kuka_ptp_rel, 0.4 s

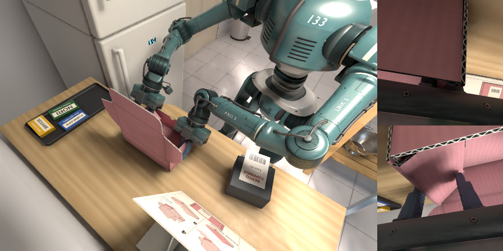R joints 48 37 -55 97 41 -66 29, 578 -151 62, 55 21 -81, -34 94 1, 47. L joints 69 12 -95 91 34 -90 104, 511 28 25, 54 21 -81, -34 94 1, 10. Torso joints 466. Base. Camera 728 333 647, -39 -50 -78, -83 56 6

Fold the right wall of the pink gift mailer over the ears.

R: PTP_REL {A1 -1.76, A2 -0.30, A3 -1.02, A4 -2.36, A5 -2.22, A6 2.84, A7 -1.07}
R: GRIP(35.5)
L: GRIP(8.8)
